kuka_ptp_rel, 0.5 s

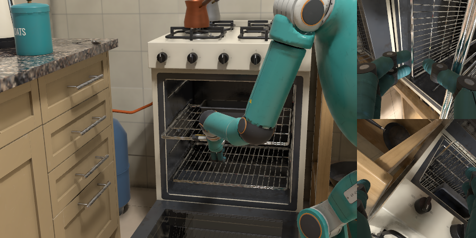R joints 121 34 -76 125 97 -114 34, 348 -69 871, 18 -42 -89, 14 90 -40, 126, tips 0 -75 146, 12 74 147, -12 74 147. L joints 36 17 -5 79 47 -52 130, 544 136 499, 45 -52 -73, 49 -54 68, 15, tips 0 17 145, 12 -15 146, -12 -15 146. Torso joints 357. Camera -786 1102 1117, 83 -49 -28, -52 -86 -2

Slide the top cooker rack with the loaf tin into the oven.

R: PTP_REL {A1 -0.02, A2 0.03, A3 0.00, A4 -0.01, A5 -0.03, A6 0.01, A7 -0.05}
L: PTP_REL {A1 9.05, A2 -3.75, A3 -0.91, A4 -10.83, A5 -2.80, A6 2.55, A7 0.59}
L: GRIP(15.6)
